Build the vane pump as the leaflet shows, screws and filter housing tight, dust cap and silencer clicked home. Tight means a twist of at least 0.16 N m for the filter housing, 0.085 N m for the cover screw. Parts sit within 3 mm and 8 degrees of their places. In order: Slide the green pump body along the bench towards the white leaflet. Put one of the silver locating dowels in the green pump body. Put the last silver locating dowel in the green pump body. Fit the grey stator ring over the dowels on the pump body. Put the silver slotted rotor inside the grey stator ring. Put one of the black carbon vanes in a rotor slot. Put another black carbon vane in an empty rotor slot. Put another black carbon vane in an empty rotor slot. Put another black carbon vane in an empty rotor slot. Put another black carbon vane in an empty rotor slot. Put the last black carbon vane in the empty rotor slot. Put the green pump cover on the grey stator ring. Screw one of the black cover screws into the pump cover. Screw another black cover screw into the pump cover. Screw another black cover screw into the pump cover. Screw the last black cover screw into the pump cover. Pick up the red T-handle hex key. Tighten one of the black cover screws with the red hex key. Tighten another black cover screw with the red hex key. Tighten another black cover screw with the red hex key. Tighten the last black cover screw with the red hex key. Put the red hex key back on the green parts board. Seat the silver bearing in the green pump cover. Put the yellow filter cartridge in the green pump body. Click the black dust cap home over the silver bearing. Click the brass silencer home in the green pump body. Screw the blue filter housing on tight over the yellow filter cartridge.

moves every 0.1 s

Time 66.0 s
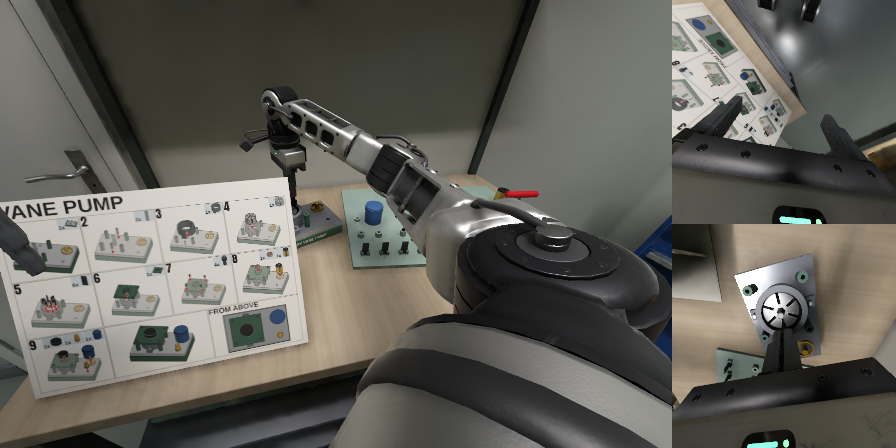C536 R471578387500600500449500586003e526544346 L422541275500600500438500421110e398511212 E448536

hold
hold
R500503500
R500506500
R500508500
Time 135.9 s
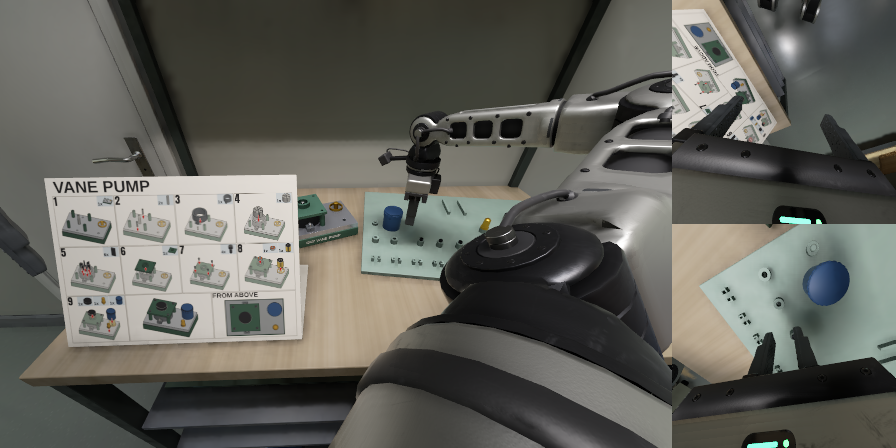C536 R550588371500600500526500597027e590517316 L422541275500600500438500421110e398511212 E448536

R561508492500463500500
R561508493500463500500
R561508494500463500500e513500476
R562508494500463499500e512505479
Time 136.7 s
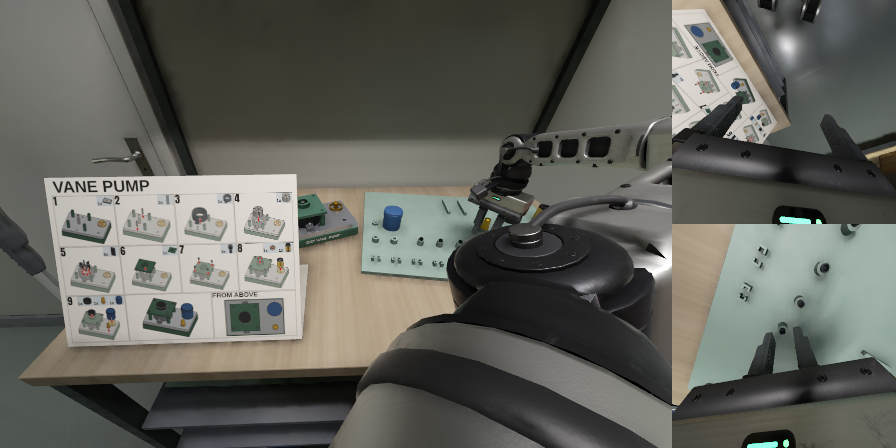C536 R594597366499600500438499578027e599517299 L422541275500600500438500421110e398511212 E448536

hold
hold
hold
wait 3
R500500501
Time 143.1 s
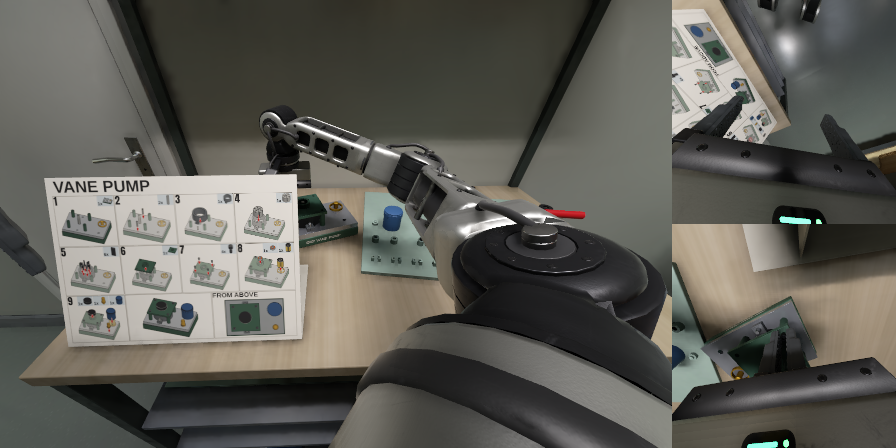C536 R471585375500600501400500499009e535547346 L422541275500600500438500421110e398511212 E448536

R500501501499560501500
R501501501499560501500
R501501500500560500500
R501501500500560500500
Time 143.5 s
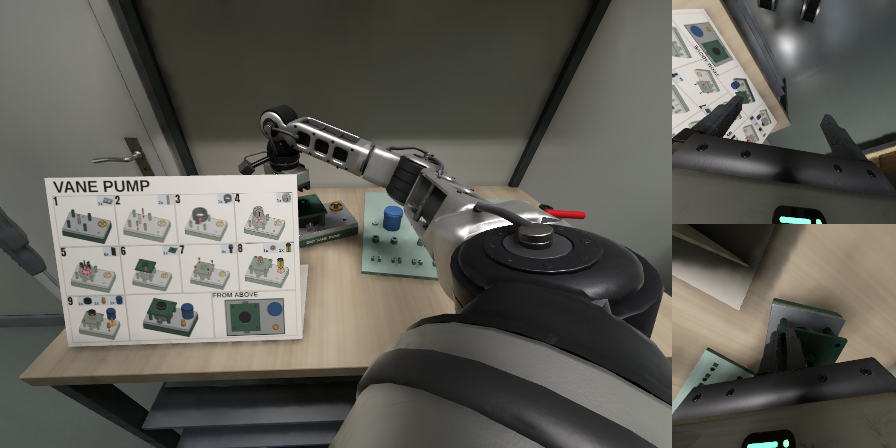C536 R471586375499600500436499577009e535548345 L422541275500600500438500421110e398511212 E448536

R501501500500560500500
R501501500500560500500
R501501500499560500500
R501501500499560500500
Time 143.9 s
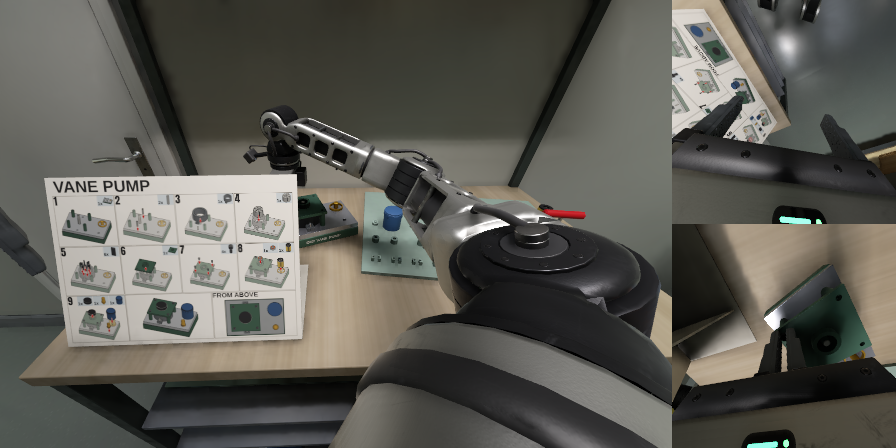C536 R471586375499600500518500598009e535549345 L422541275500600500438500421110e398511212 E448536

R501501500499560500500
R501501500500560500500
R501501500499560500500
R501501500499560500500e501496501
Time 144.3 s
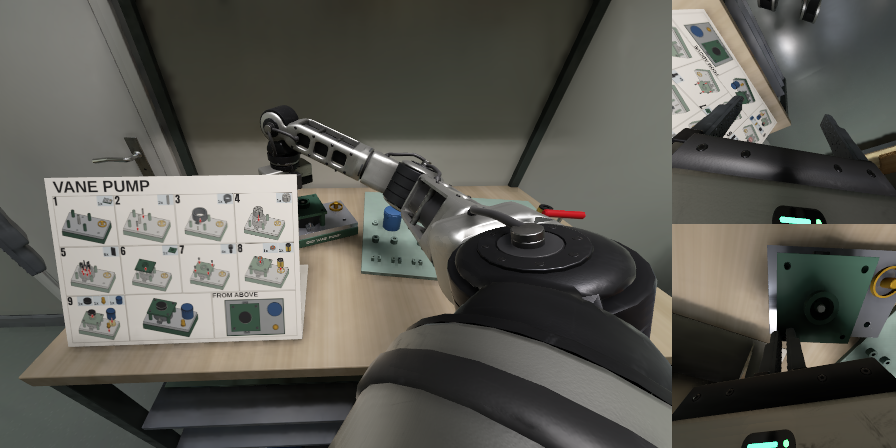C536 R471586376499600500587501549009e534551345 L422541275500600500438500421110e398511212 E448536

R501501499499560500500
R501501499499561500500
R501501499499560500500
R500501499499560500500e499500500
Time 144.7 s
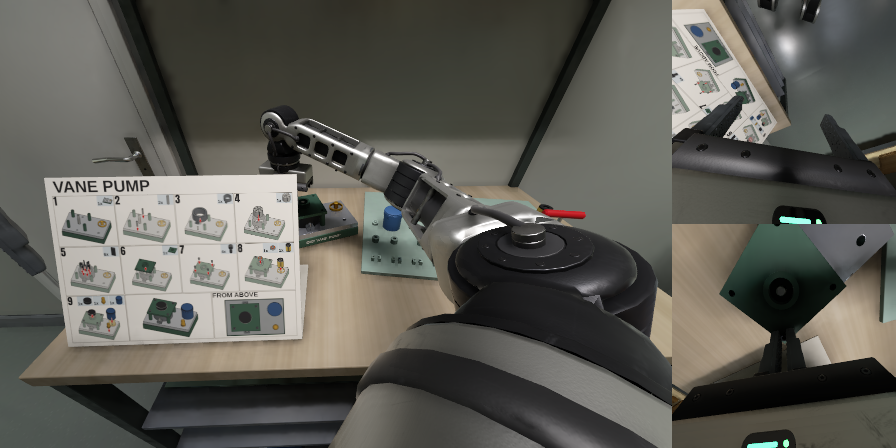C536 R472586376499600501593501464009e535551345 L422541275500600500438500421110e398511212 E448536

R500501499499560500500e501495501
R500502499499560500500
R500502500499560500500
R500501500499560500500
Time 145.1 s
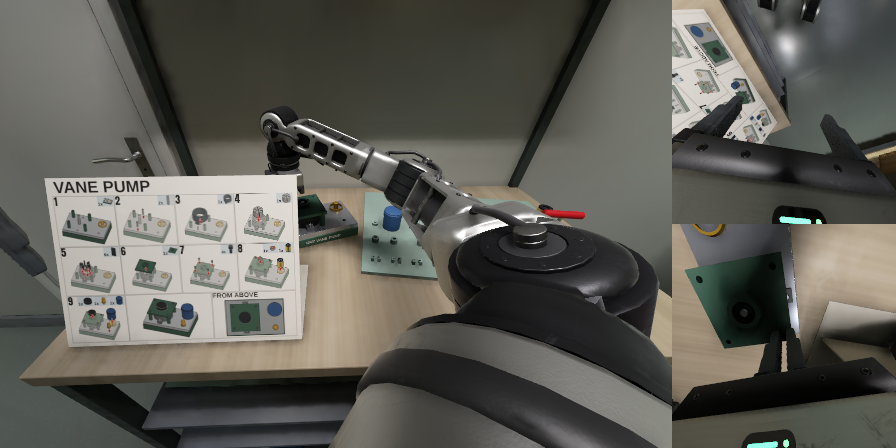C536 R472586376500600501532501405009e535550345 L422541275500600500438500421110e398511212 E448536

R500501500499556500500
R500501500499536500500
R500501500500514500500
hold
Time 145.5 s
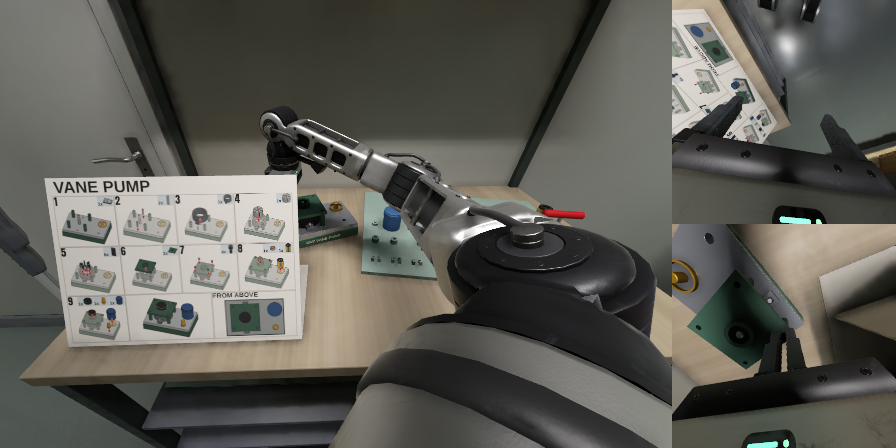C536 R472586375500600500489500401009e534551345 L422541275500600500438500421110e398511212 E448536

hold
hold
R500501500500499500514
R500501500500500500506
R500501500500500500500
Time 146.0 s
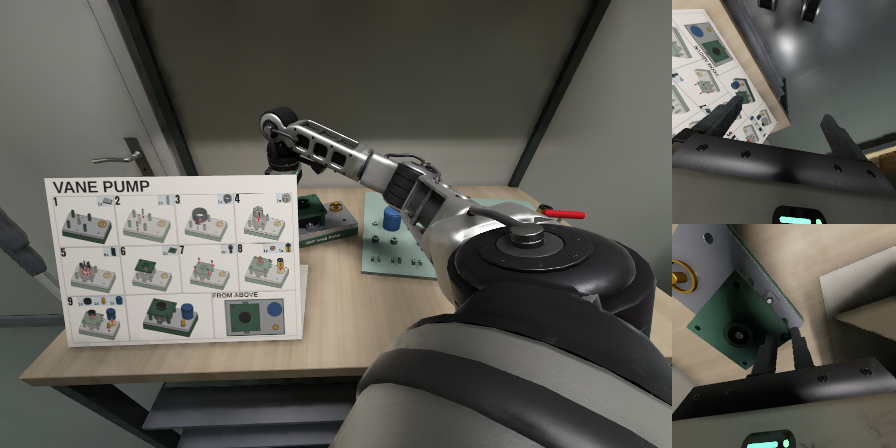C536 R472586375500600500489500401015e534551345 L422541275500600500438500421110e398511212 E448536

hold
R500500500500486500500
R500500500500463500500
R500500500500446500500
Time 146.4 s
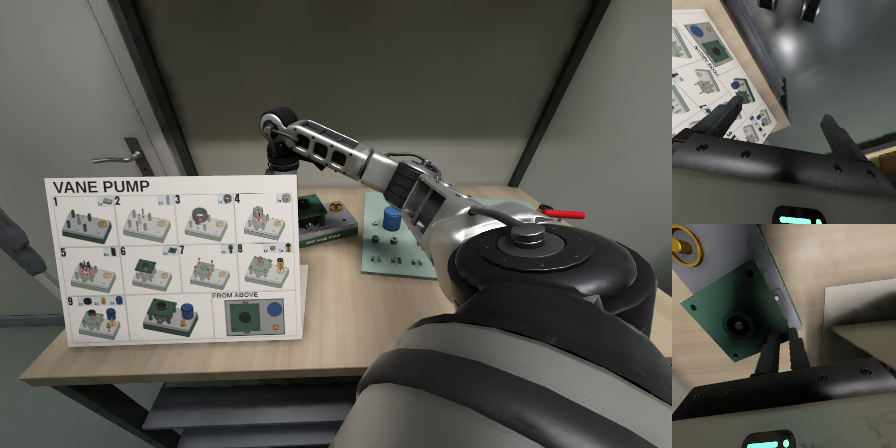C536 R472586375500600500524500403015e534551345 L422541275500600500438500421110e398511212 E448536

R500499500500441500500
R500499500500440500500
R500500500500440500500
R500500500500439500500
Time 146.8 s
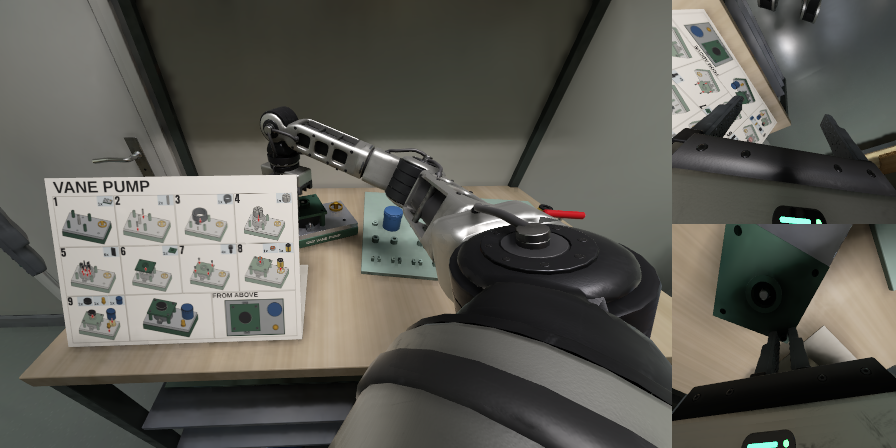C536 R472586375500600500590500456015e535549345 L422541275500600500438500421110e398511212 E448536

R499500500500439500500
R499500500500440500500
R500500500500440500500
R500500501500440500500
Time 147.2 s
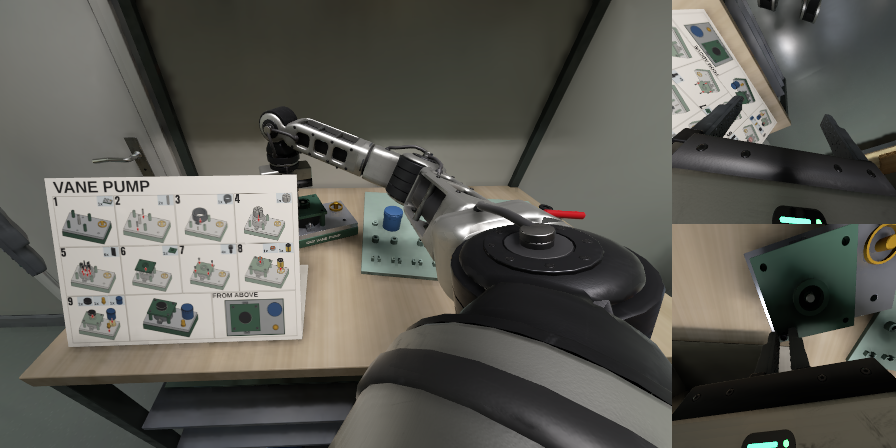C536 R472586375500600500591500542015e535548345 L422541275500600500438500421110e398511212 E448536

R500499501500439500500
R500500500500439500500
R500500500500440501500
R500500500500440501500
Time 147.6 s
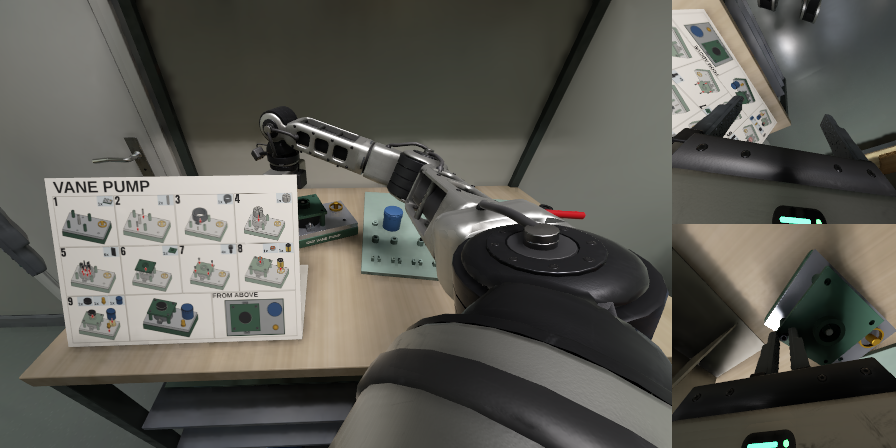C536 R471586376500600500525500597015e535546346 L422541275500600500438500421110e398511212 E448536

R500500500500440500500
R500500500500439500500
R500500500500439500500
R500500500500440500500
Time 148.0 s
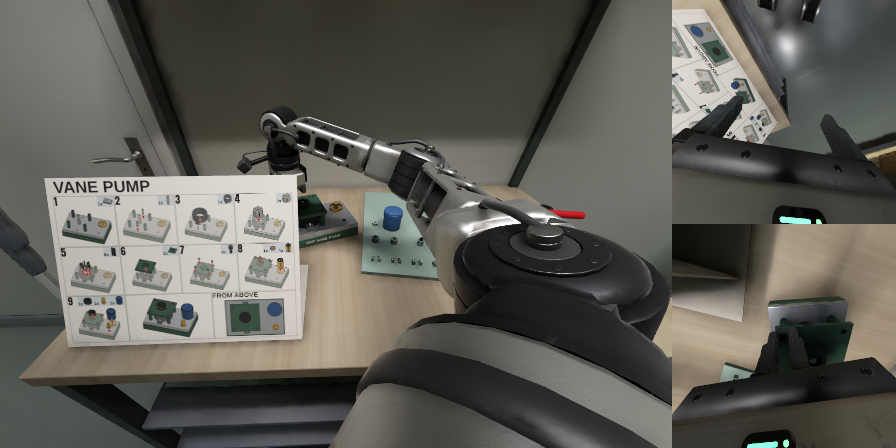C536 R471586376500600500441500581015e536545346 L422541275500600500438500421110e398511212 E448536

R500499500500440500500
R500499500500440500500
R500500500500440500500
R500500500500439500500
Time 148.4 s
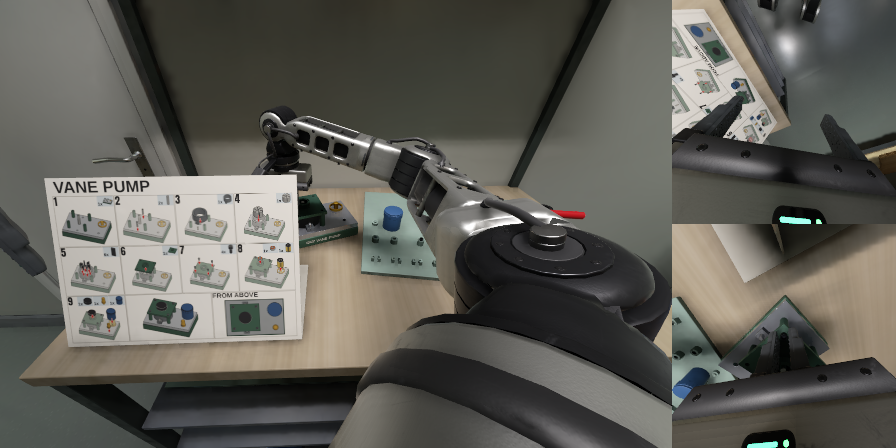C536 R471586376500600500400500506015e536544346 L422541275500600500438500421110e398511212 E448536

R500500500500439500500
R500500500500440500500
R500500500500440500500
R500500500500453500500
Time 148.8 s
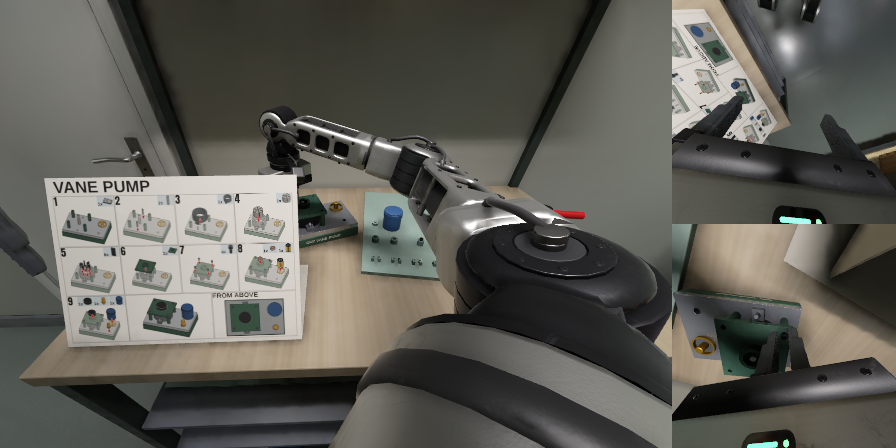C536 R471586375500600500431500428015e536544346 L422541275500600500438500421110e398511212 E448536

R500500500500476500500
hold
hold
hold
hold
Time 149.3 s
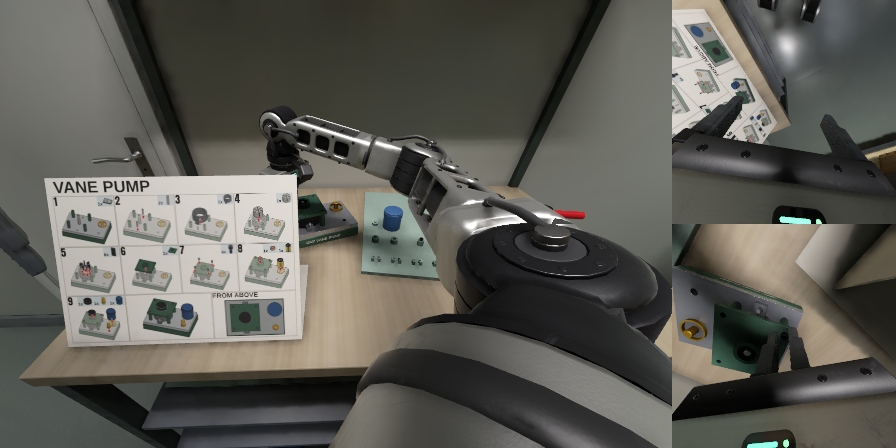C536 R471586376500600500440500420015e536543346 L422541275500600500438500421110e398511212 E448536

R500500500500500500486
hold
hold
hold
R500500500500513500500
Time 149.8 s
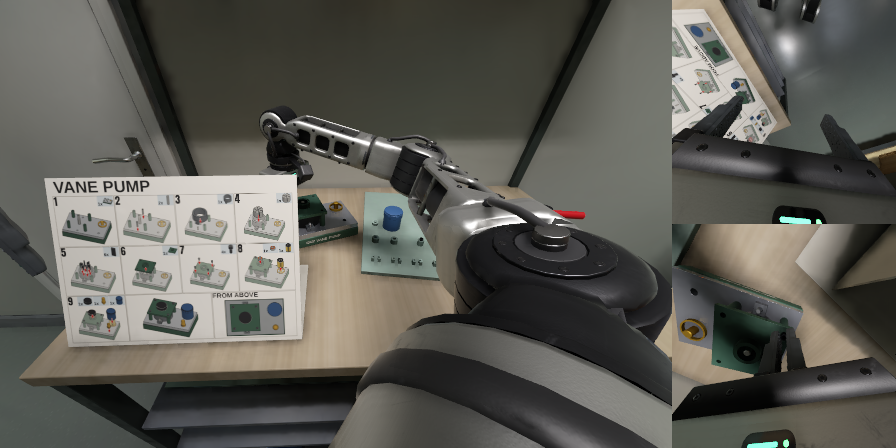C536 R471586375500600500440500420009e536543346 L422541275500600500438500421110e398511212 E448536

R500500500500537500500
R500500500500554500500
R500500500500559500500
R500500500500560500500
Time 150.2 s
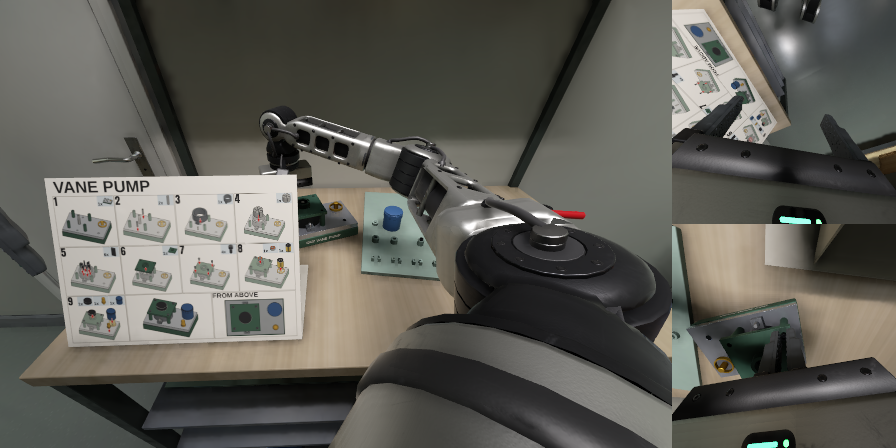C536 R471586375500600500403500475009e536544346 L422541275500600500438500421110e398511212 E448536

R500500500500560500500
R500500500500560500500
R500500500500560500500
R500500500500561500500
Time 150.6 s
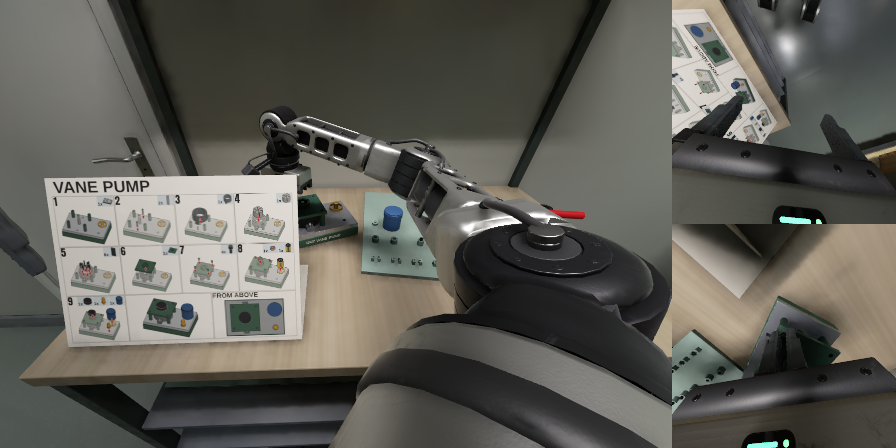C536 R471586375500600500419500558009e536545346 L422541275500600500438500421110e398511212 E448536

R500500500500561500500
R500500500500560500500
R500500500500560500500
R500500500500560500500
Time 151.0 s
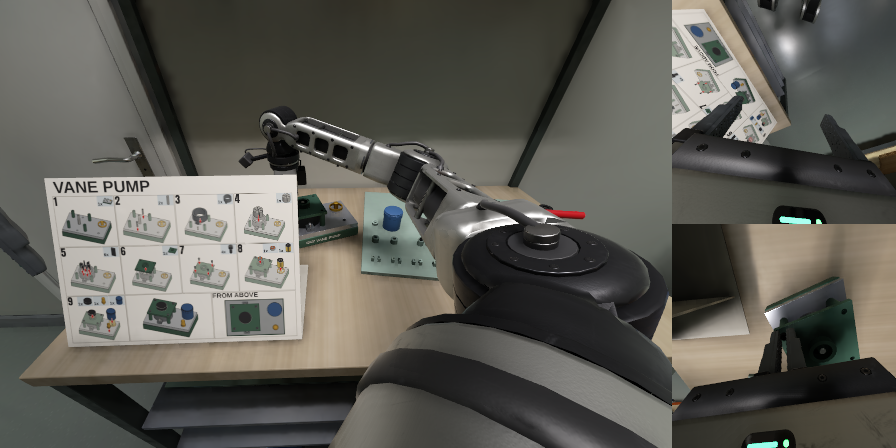C536 R471586375500600500494500600009e535546346 L422541275500600500438500421110e398511212 E448536

R500500500500560500500
R500500500500561500500
R500500500500561500500
R500500500500560500500
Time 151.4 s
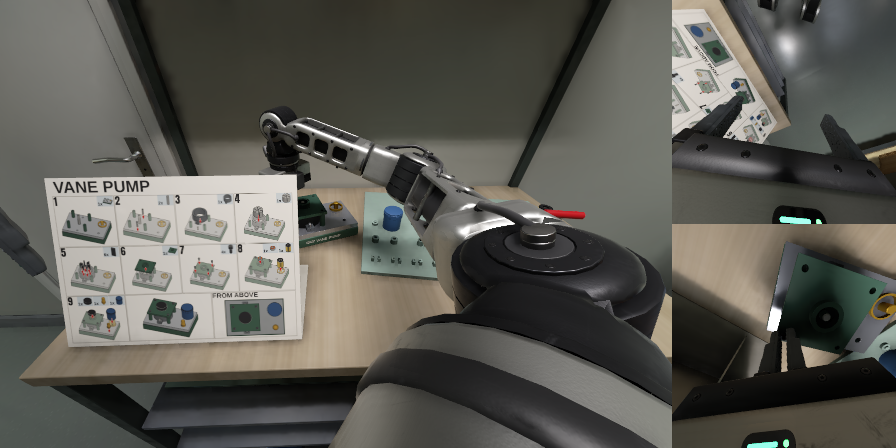C536 R471586375500600500573500568009e535548346 L422541275500600500438500421110e398511212 E448536

R500500500500560500500e501499500
R500500500500560500500
R500500501500560500500
R500500501500561500500
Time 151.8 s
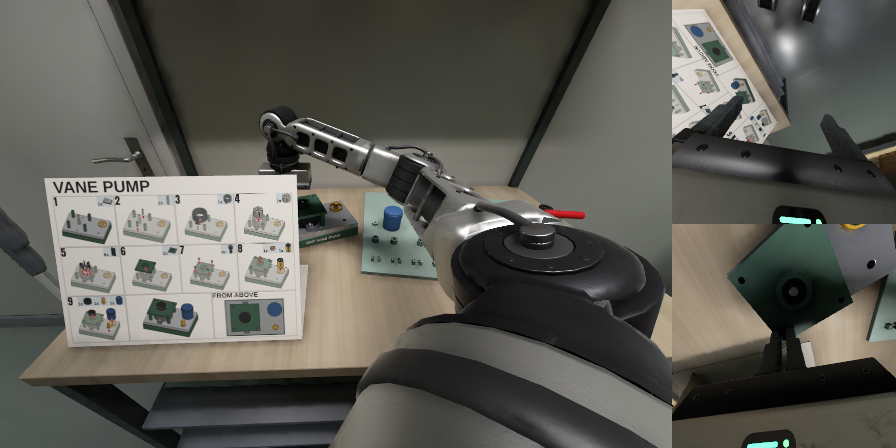C536 R471586375500600500599500487009e535548346 L422541275500600500438500421110e398511212 E448536

R500500501500561500500
R500500500500560500500
R500500500500560500500
R500500500500560500500
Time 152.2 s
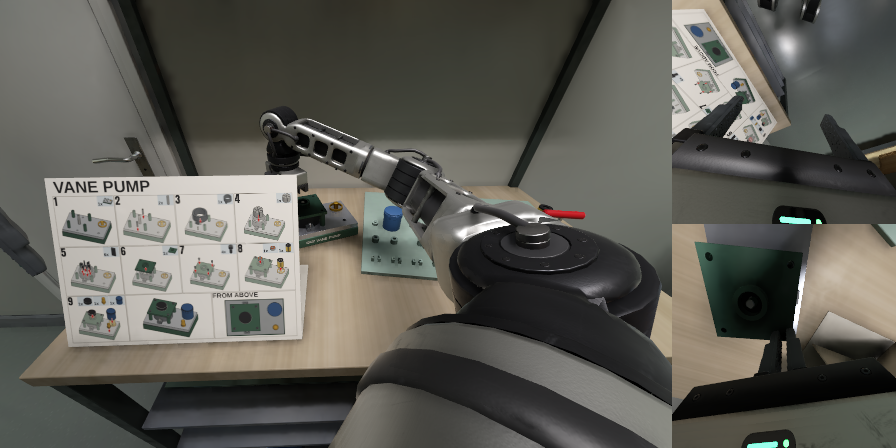C536 R471586375500600500553500415009e534549345 L422541275500600500438500421110e398511212 E448536

R500500500500561500500
R500500500500547500500
R500500500500524500500
hold
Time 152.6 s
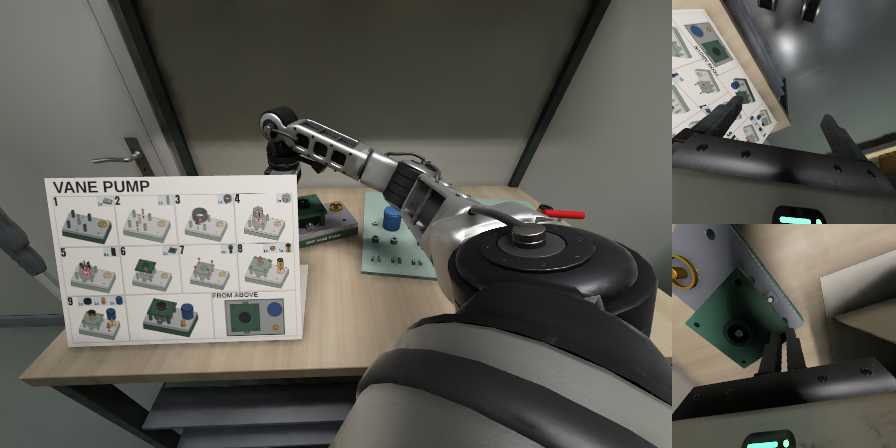C536 R471586375500600500491500400009e534551345 L422541275500600500438500421110e398511212 E448536

hold
hold
hold
R500500500500500500514
R500500500500500500506
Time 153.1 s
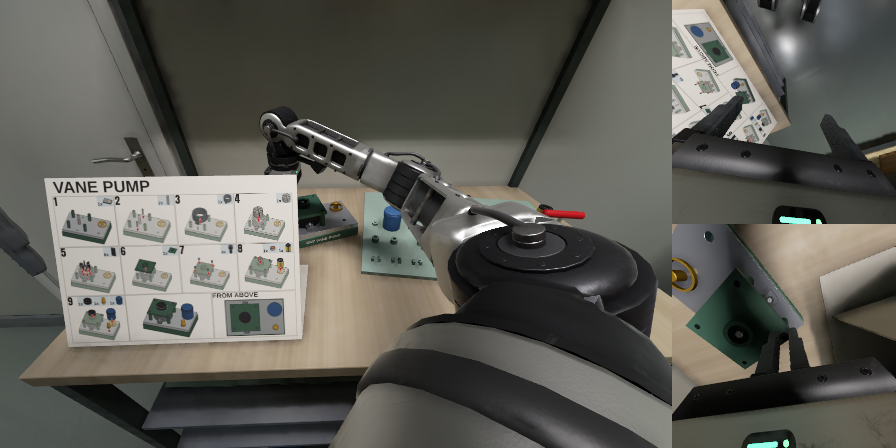C536 R471586375500600500490500400020e534551345 L422541275500600500438500421110e398511212 E448536

hold
hold
R500500500500487500500
R500500500500463500500
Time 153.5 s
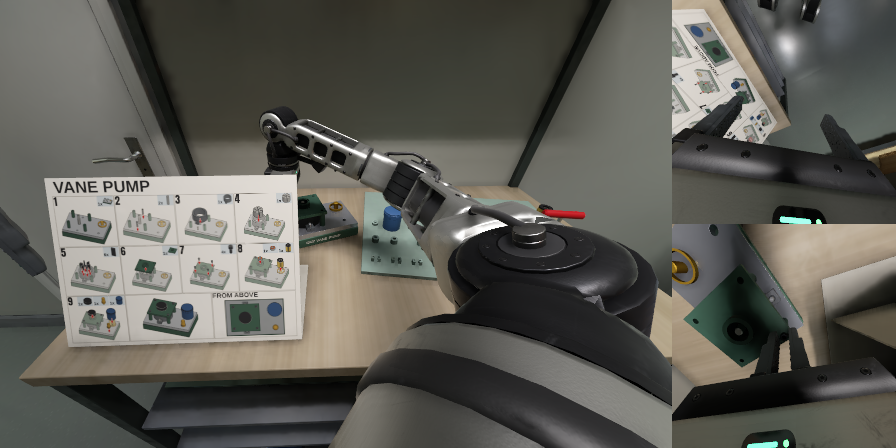C536 R471586375500600500504500400015e534551345 L422541275500600500438500421110e398511212 E448536

R500500501500446500500
R500500501500441500500
R500500500500440500500
R500500500500439500500
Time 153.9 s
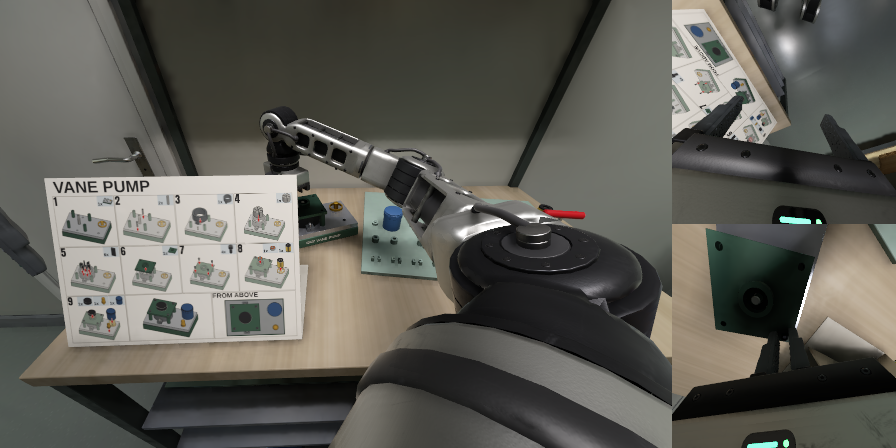C536 R471586376500600500579500438015e534549345 L422541275500600500438500421110e398511212 E448536

R500500500500439500500
R500500500500440500500
R500500500500440500500
R500500500500440500500
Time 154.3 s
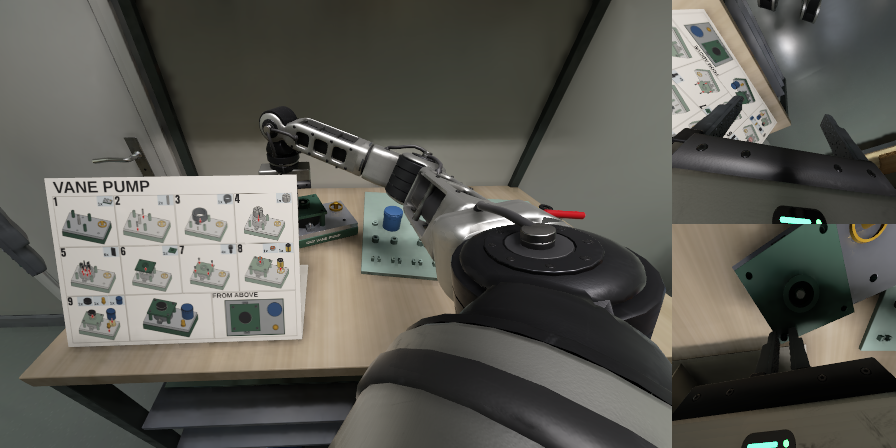C536 R471586376500600500598500522015e535548346 L422541275500600500438500421110e398511212 E448536

R500499500500440501500
R500500499500440501500
R500500500500440500500
R500500500500439500500
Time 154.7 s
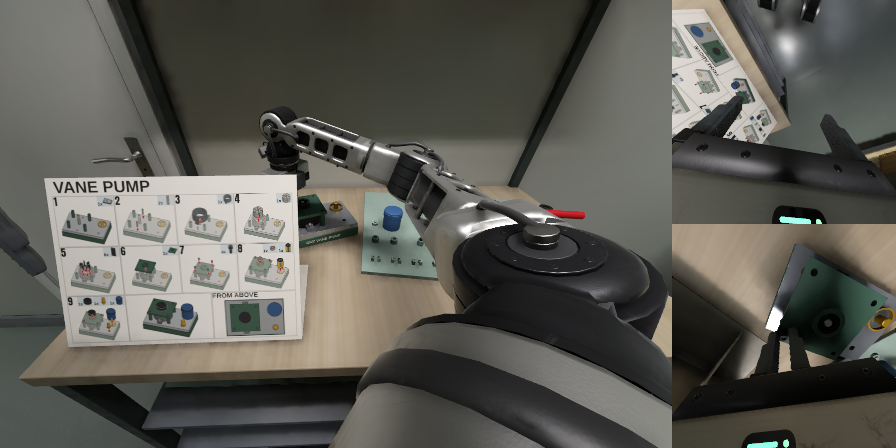C536 R471586376500600500546500589015e535546346 L422541275500600500438500421110e398511212 E448536

R500500500500439500500
R500500500500440500500
R500500500500440500500
R500500500500440501500
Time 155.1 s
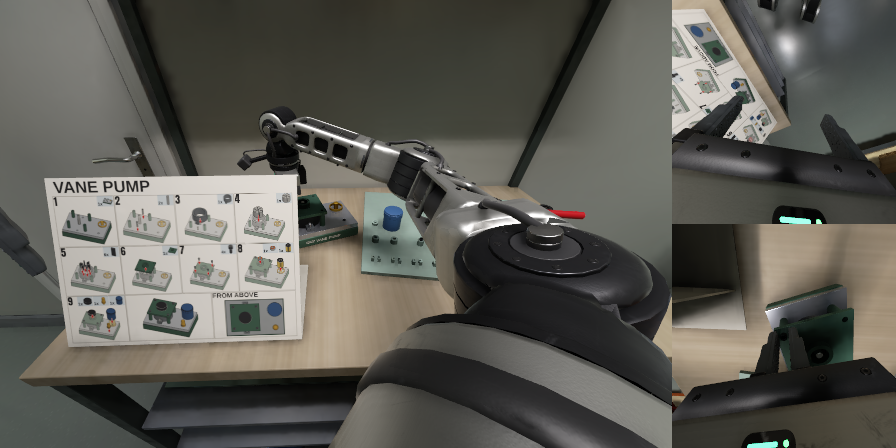C536 R471586376500600500460500592015e535545346 L422541275500600500438500421110e398511212 E448536

R500499500500440501500
R500499500500440500500
R500500500500439500500
R500500500500439500500
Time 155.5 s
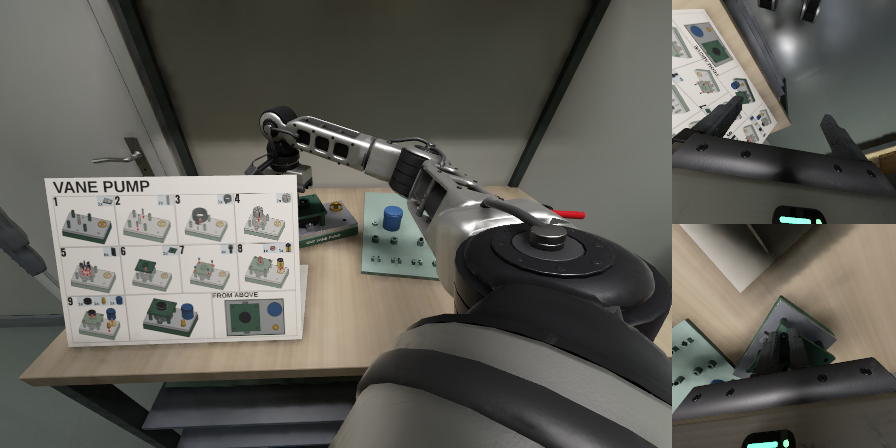C536 R471586376500600500404500527015e536544346 L422541275500600500438500421110e398511212 E448536

R500500500500440500500
R500500500500440500500
R500500500500440500500
R500500500500440500500
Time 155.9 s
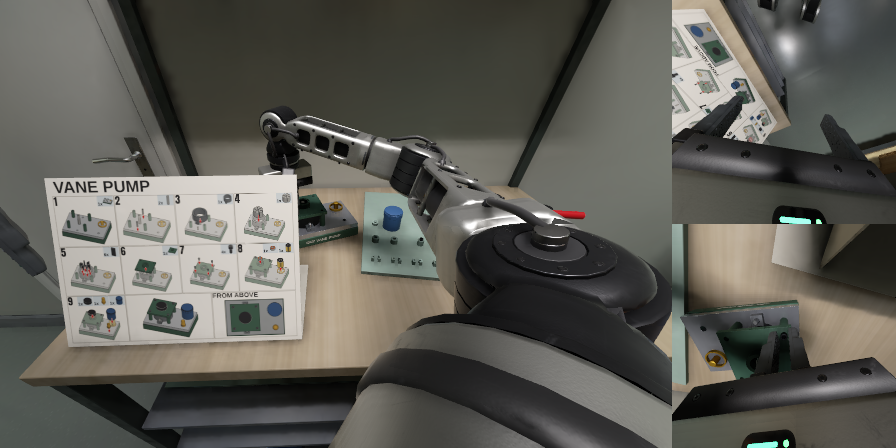C536 R471586375500600500418500443015e536544346 L422541275500600500438500421110e398511212 E448536

R500500500500453500500
R500500500500476500500
hold
hold
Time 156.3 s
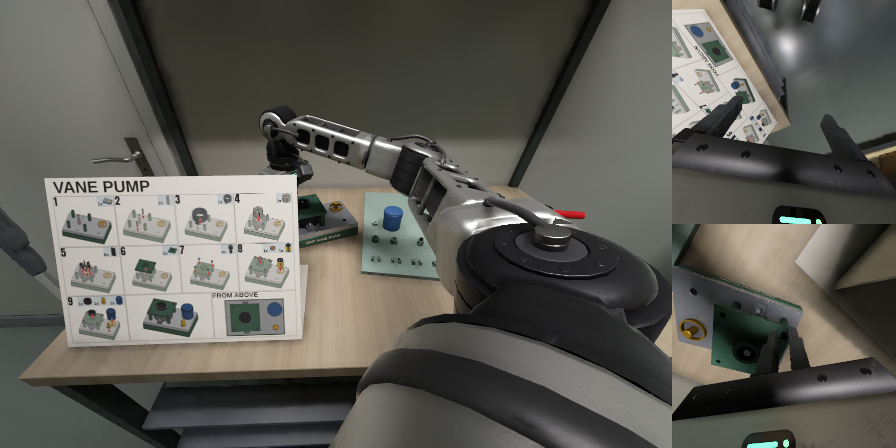C536 R471586375500600500440500420015e536543346 L422541275500600500438500421110e398511212 E448536

hold
hold
R500500500500500500485
hold
hold
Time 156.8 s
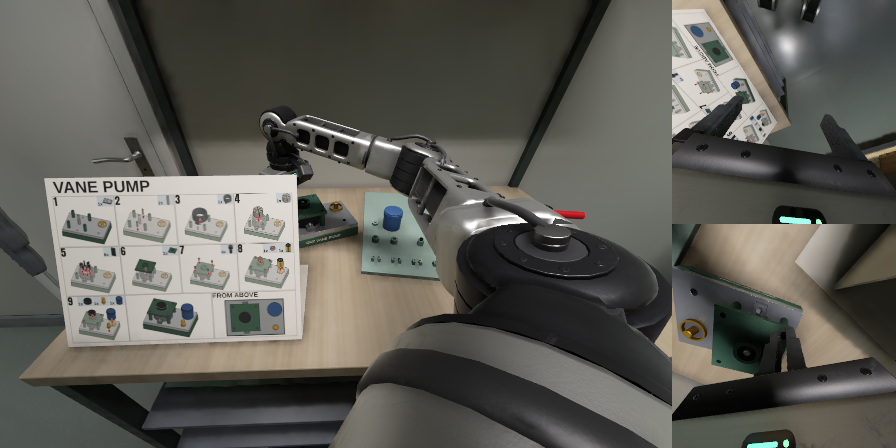C536 R471586375500600500440500420009e536543346 L422541275500600500438500421110e398511212 E448536

hold
R501500500500513500500
R501500500500537500500
R500500500500554500500
